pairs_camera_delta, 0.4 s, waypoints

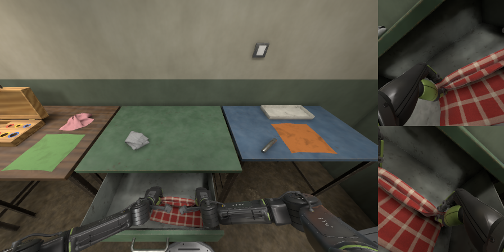R 47 405 680, -9 74 66, 0 -67 74, 0, tips 15 34 126, 24 47 125, 9 51 127, -10 43 56, -22 42 51. L -155 402 686, 9 74 67, 0 67 -74, 0, tips 15 -35 125, 24 -50 126, 6 -50 127, -10 -43 56, -22 -41 51. Base. Head 0 41. Camera 1413, 0 -75 -66

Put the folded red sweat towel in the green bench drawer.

R: position x=-1 y=+0 z=+5 rotation rx=+0.8 ry=+0.0 rz=+0.0 thumb thumb_x=+2 thumb_y=+22 thumb_z=-7 index index_x=-2 index_y=-6 index_z=-3 middle middle_x=-3 middle_y=-10 middle_z=-6 ring ring_x=+0 ring_y=+0 ring_z=+0 little little_x=+0 little_y=+0 little_z=+0 | L: position x=+1 y=+0 z=+5 rotation rx=+0.8 ry=+0.2 rz=-0.2 grip=-1 thumb thumb_x=+2 thumb_y=-20 thumb_z=-6 index index_x=-3 index_y=+8 index_z=-2 middle middle_x=-1 middle_y=+10 middle_z=-6 ring ring_x=-1 ring_y=+0 ring_z=+0 little little_x=+1 little_y=+0 little_z=+1 | base forward=+0 left=+0 turn_left=+0.0
